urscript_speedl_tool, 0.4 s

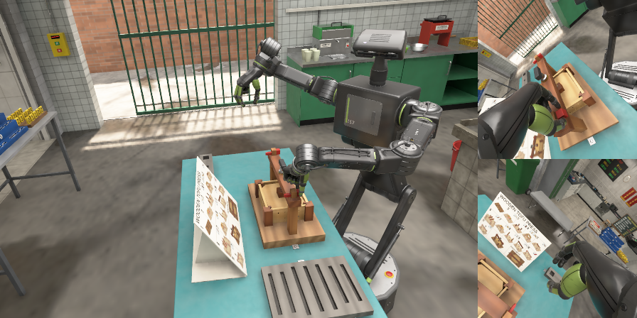R 14 436 1221, 1 100 0, -95 1 -30, 35, tips 15 22 124, 23 72 125, 6 72 125, -10 40 66, -22 39 59. L 178 674 942, 0 100 0, 13 0 -99, 12, tips 15 -29 125, 15 -67 126, 7 -44 74, -10 -40 66, -22 -40 59. Base. Camera 903, -3 49 87, 100 6 0

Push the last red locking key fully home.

speedl(in_tool([0.001, 0.000, 0.000, 0.00, 0.00, 0.00]), a=5) # right
rq_move(163) # right
set_thumb([0.000, 0.000, 0.000]) # right
set_index([0.000, 0.000, 0.000]) # right
set_middle([0.000, 0.000, 0.000]) # right
set_ring([0.000, 0.000, 0.000]) # right
set_little([0.000, 0.000, 0.000]) # right
speedl(in_tool([-0.001, 0.000, 0.013, 0.00, 0.00, 0.00]), a=5) # left
rq_move(255) # left
set_thumb([0.000, -0.014, -0.001]) # left
set_index([0.000, 0.018, -0.001]) # left
set_middle([0.000, 0.000, 0.000]) # left
set_ring([0.000, 0.000, 0.000]) # left
set_little([0.000, 0.000, 0.000]) # left
set_base([0.000, 0.000, 0.000])
